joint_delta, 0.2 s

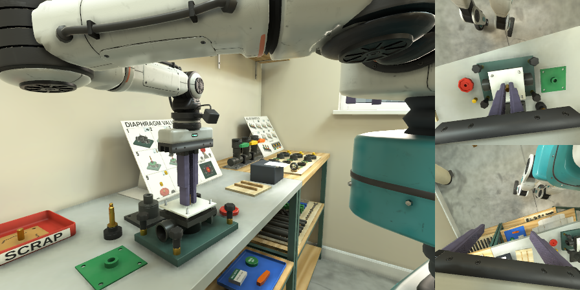R joints 132 65 -97 121 -58 107 -121, 322 -279 1150, 0 0 -100, 0 100 0, 128. L joints 80 55 -86 111 83 -88 76, 427 246 912, 1 0 -100, -34 94 0, 11. Torso joints 389. Base. Camera -71 461 1113, 85 -51 -13, -51 -86 0

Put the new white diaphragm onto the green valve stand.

L494500498499494506500489 B500500500
